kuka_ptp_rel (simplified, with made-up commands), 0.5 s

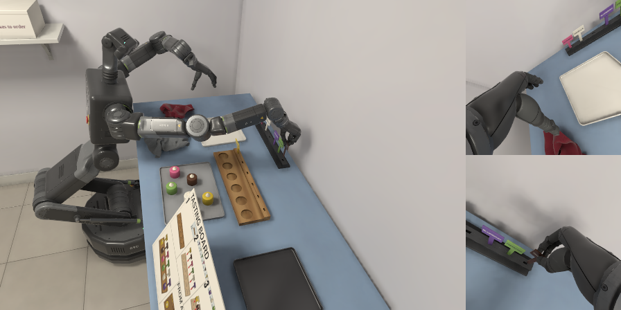R joints 106 33 -51 25 56 -72 -5, 736 -472 951, 0 0 -100, 99 -15 0, 0, tips 15 40 124, 24 55 125, 6 52 125, -10 42 56, -22 42 51. L joints 123 17 -79 100 76 -98 80, 504 -9 1021, 0 0 -100, -100 0 0, 96, tips 15 12 123, 21 -106 124, 4 -106 125, -13 -107 122, -28 -104 102. Torso joints 158. Base. Camera 42 -1312 1770, 34 67 -66, 91 -40 7

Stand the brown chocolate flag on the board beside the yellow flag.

R: PTP_REL {A1 -4.83, A2 6.56, A3 1.06, A4 15.53, A5 0.78, A6 -4.00, A7 5.89}
L: PTP_REL {A1 0.04, A2 -0.05, A3 0.01, A4 0.02, A5 0.02, A6 -0.05, A7 0.06}
